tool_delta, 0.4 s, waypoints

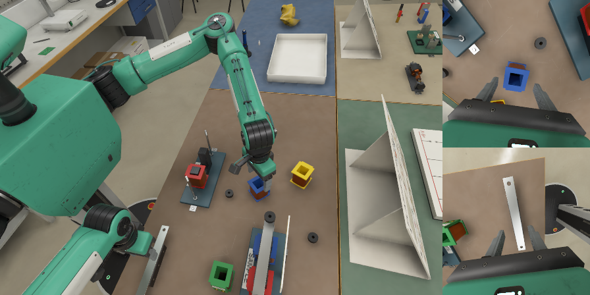R -304 682 221, 0 100 0, -97 0 22, 52. L 33 700 451, 0 100 0, -49 0 87, 78. Base. Camera 1590, -10 76 64, 99 13 0

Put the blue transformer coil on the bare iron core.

R500500500 L502498536500500501500 B500500500
